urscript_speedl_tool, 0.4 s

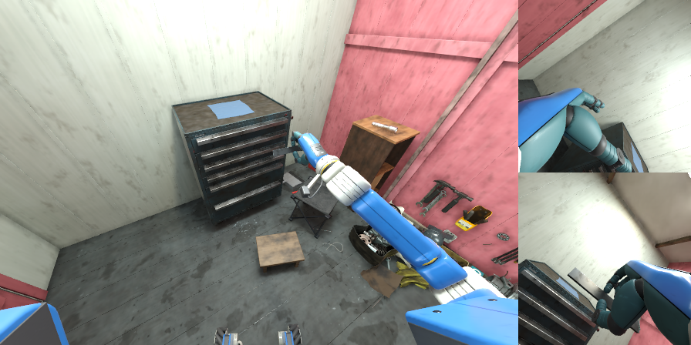R 114 319 481, -29 59 75, -21 -81 55, 7, tips 18 32 107, 18 62 108, 7 45 62. L -524 244 135, 38 -15 91, 88 -24 -41, 96, tips 15 12 123, 21 -106 124, 4 -106 125. Base. Head -2 41. Camera 1404, 0 66 75, 100 0 0

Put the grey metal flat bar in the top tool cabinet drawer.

speedl(in_tool([0.001, 0.000, 0.001, 0.00, 0.00, 0.00]), a=5) # right
rq_move(255) # right
set_thumb([0.000, 0.000, 0.000]) # right
set_index([0.000, 0.000, 0.000]) # right
set_middle([0.000, 0.000, 0.000]) # right
speedl(in_tool([0.000, -0.001, 0.000, 0.00, 0.00, 0.00]), a=5) # left
rq_move(0) # left
set_thumb([0.000, 0.000, 0.000]) # left
set_index([0.000, 0.000, 0.000]) # left
set_middle([0.000, 0.000, 0.000]) # left
set_base([0.201, 0.136, -0.084])
set_head([0.00, 0.00])
